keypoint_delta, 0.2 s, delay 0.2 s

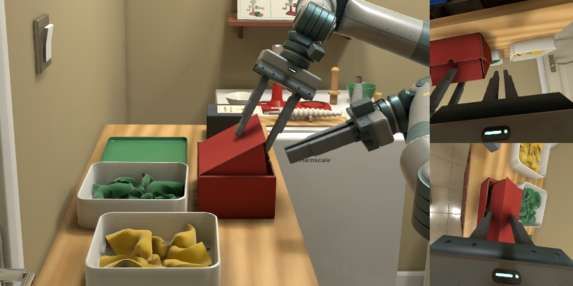R 82 416 1365, -46 85 -27, -88 -48 -2, 53. L 144 395 1206, -93 38 -2, 2 0 -100, 14. Base. Camera 544, 0 30 95, 100 -1 0

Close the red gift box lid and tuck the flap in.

R474495499581505503551544502 L500500500 B500500500
